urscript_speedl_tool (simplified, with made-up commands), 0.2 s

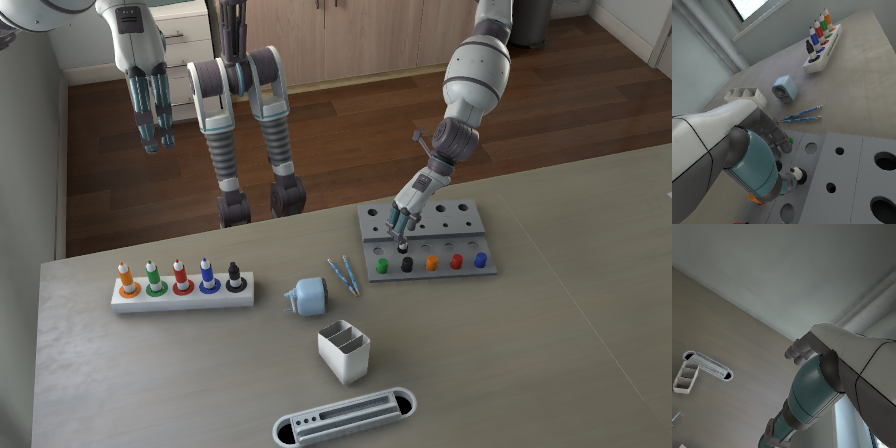R -265 565 810, 0 100 0, 25 0 -97, 119, tips 21 -14 152, 30 130 154, 6 130 155. L 182 1103 1096, -6 100 -5, 64 7 76, 31, tips 21 -33 153, 34 -84 154, 9 -84 154. Camera 1932, 1 70 71, 100 -1 0

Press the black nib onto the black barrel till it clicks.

right: speedl(in_tool([0.000, 0.000, 0.000, 0.00, 0.00, 0.00]), a=5)
right: rq_move(0)
right: set_thumb([0.000, 0.000, 0.000])
right: set_index([0.000, 0.000, 0.000])
right: set_middle([0.000, 0.000, 0.000])
left: speedl(in_tool([0.000, 0.003, 0.032, 0.00, 0.00, 0.00]), a=5)
left: rq_move(190)
left: set_thumb([0.000, 0.000, 0.000])
left: set_index([0.000, 0.006, 0.000])
left: set_middle([0.000, 0.000, 0.000])
